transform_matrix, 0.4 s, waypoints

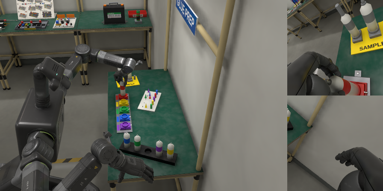R 450 -368 1023, 0 0 -100, 100 9 0, 96, tips 15 -12 123, 21 106 124, 4 106 125, -13 107 122, -28 104 102. L 433 516 875, 0 -1 -100, 57 -82 0, 26, tips 15 -25 124, 24 -64 125, 6 -67 125, -10 -43 56, -22 -41 51. Base. Camera 418 -1005 1898, 8 80 -60, 99 -11 0
right matrix: -0.092 0.996 0.001 0.450 0.996 0.092 -0.002 -0.368 -0.002 0.001 -1.000 1.023; gripper: 0.096; thumb: 0.015 -0.012 0.123; index: 0.021 0.106 0.124; middle: 0.004 0.106 0.125; ring: -0.013 0.107 0.122; little: -0.028 0.104 0.102
left matrix: 0.821 0.571 -0.004 0.433 0.571 -0.821 -0.008 0.516 -0.008 0.004 -1.000 0.875; gripper: 0.026; thumb: 0.015 -0.025 0.124; index: 0.024 -0.064 0.125; middle: 0.006 -0.067 0.125; ring: -0.010 -0.043 0.056; little: -0.022 -0.041 0.051
base: 0.000 0.000 0.000

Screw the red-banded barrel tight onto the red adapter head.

right matrix: -0.092 0.996 0.001 0.450 0.996 0.092 -0.002 -0.368 -0.002 0.000 -1.000 1.022
left matrix: 0.997 0.077 -0.007 0.433 0.077 -0.997 -0.002 0.515 -0.008 0.001 -1.000 0.873; gripper: 0.011; thumb: 0.016 -0.045 0.119; index: 0.023 -0.057 0.123; middle: 0.006 -0.056 0.121; ring: -0.011 -0.042 0.056; little: -0.021 -0.041 0.051
